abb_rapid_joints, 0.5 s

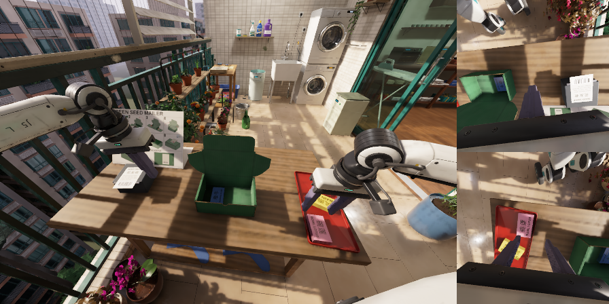R joints 104 93 -106 137 -100 85 -110, 317 -372 937, 13 -5 -99, 44 90 1, 66. L joints 95 27 -89 77 -83 83 -151, 560 100 1002, 8 -18 -98, 37 92 -14, 0. Torso joints 382. Base. Head -18 38. Camera 152 -27 1363, 75 -24 -62, -31 -95 0
T_ROB_R: MoveAbsJ [103.7,93.2,-106.5,137.1,-100.0,85.4,-109.5], vmax, fine, tool0;
T_ROB_R: g_MoveTo 66.1;
T_ROB_L: MoveAbsJ [95.4,27.1,-89.4,77.2,-82.6,83.1,-150.9], vmax, fine, tool0;
T_ROB_L: g_MoveTo 0.0;
Set_torso [381.6];
Set_base [0.0,0.0,0.0];
Set_head [-18.0,38.1];

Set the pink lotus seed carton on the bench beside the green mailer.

T_ROB_R: MoveAbsJ [96.4,99.7,-111.6,136.1,-109.1,76.8,-114.5], vmax, fine, tool0;
T_ROB_R: g_MoveTo 69.1;
T_ROB_L: MoveAbsJ [95.4,27.1,-89.5,77.3,-82.6,83.1,-150.8], vmax, fine, tool0;
T_ROB_L: g_MoveTo 0.2;
Set_head [-17.9,38.0];
